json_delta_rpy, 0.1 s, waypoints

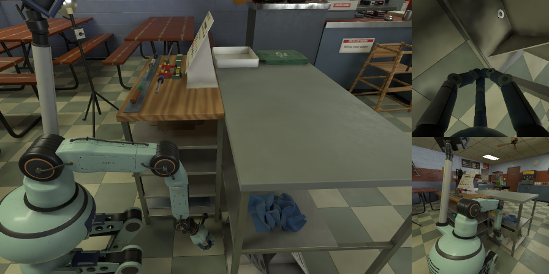R 524 -49 241, 52 -5 -86, 24 -95 19, 0, tips 0 -6 147, 6 4 148, -8 4 147. Base. Camera 364 -687 1332, 18 81 -56, 98 -22 0

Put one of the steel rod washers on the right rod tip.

{"arm": {"position": {"x": -12.4, "y": -0.3, "z": -36.2}, "rotation": {"roll": 9.1, "pitch": -4.4, "yaw": -13.1}, "thumb": {"thumb_x": 0.0, "thumb_y": 3.9, "thumb_z": -2.3}, "index": {"index_x": -6.0, "index_y": -4.0, "index_z": -4.0}, "middle": {"middle_x": 4.6, "middle_y": -2.8, "middle_z": -3.2}}, "base": {"forward": 0.4, "left": -0.5, "turn_left": 0.0}}
